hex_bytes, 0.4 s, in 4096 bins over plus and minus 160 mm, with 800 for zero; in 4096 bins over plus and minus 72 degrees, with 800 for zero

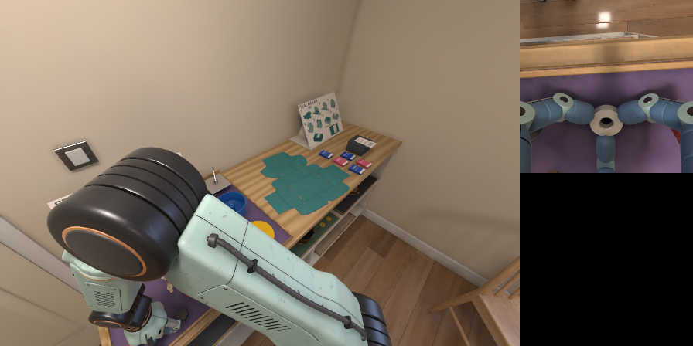R -287 708 136, 0 100 0, -99 0 -14, 24, tips 0 -21 132, 17 10 132, -17 9 131. Base. Camera 1570, 0 64 77, 100 0 0

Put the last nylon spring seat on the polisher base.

6B267657E7FB80B8A2EF5800800800800800800800800800800800800
